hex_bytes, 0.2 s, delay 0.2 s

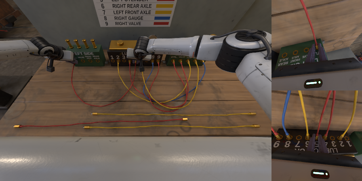R 0 453 527, -12 81 58, -99 -14 -1, 14. L -423 453 524, -11 81 58, -99 -12 -2, 14. Base. Head 0 57. Camera 518, 0 84 54, 100 0 0

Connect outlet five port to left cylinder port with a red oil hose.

800800800800800800C54800800800800800800CF47FC7FF801800800
